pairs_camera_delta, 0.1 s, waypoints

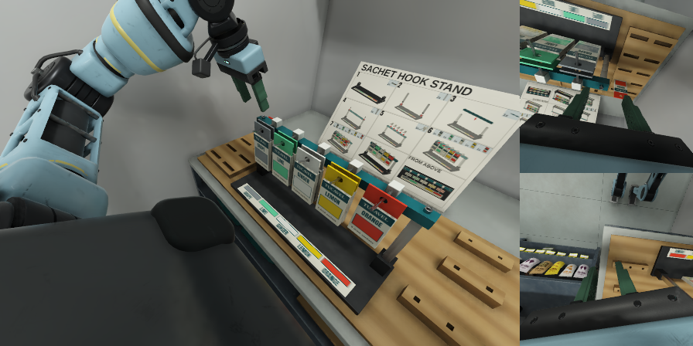R 314 200 121, 0 75 66, -85 -34 39, 32. L -13 -169 478, 30 54 79, -62 -52 59, 59. Base. Head 51 41. Camera 1298, 0 -75 -66

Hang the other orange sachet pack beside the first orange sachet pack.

R: position x=+1 y=+0 z=+0 rotation rx=-0.1 ry=+0.0 rz=-0.1 | L: position x=-9 y=-8 z=+21 rotation rx=+0.0 ry=-0.3 rz=-0.3 grip=+7 | base forward=+0 left=+0 turn_left=+0.0 | head pan=-0.1 tilt=+0.0
